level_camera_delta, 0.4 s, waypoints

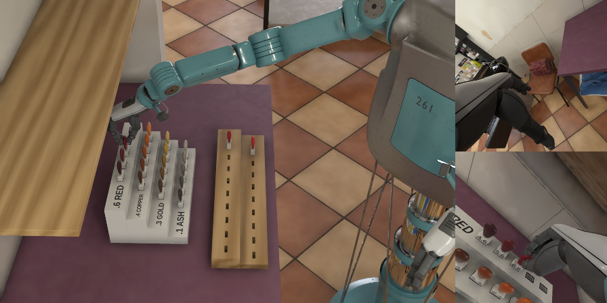R -273 1072 1229, -9 100 0, -100 -9 3, 4, tips 14 37 124, 24 56 125, 5 57 125. L 395 978 740, 0 100 0, 72 0 69, 96, tips 15 12 123, 21 -106 124, 4 -106 125. Base. Camera 1247, 0 67 74, 100 0 0

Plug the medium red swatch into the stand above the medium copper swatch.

R500502500501500499501t500499500i500501500m500501500 L499500500500500500500 B500500500
